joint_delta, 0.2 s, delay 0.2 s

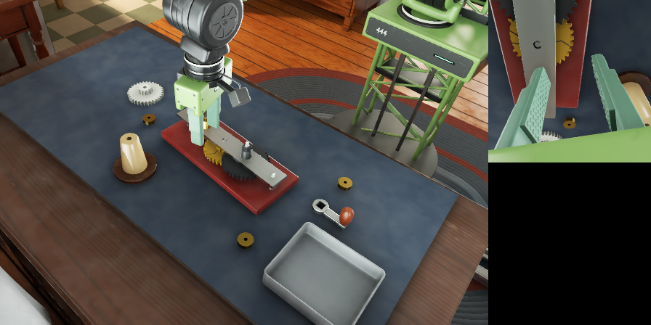R joints 1 45 89 0 46 71, 943 -13 96, 0 0 -100, 95 31 0, 46. Torso joints 583. Camera 1302 413 606, -51 -46 -73, -71 71 5

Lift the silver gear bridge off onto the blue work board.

R485477556501468690500
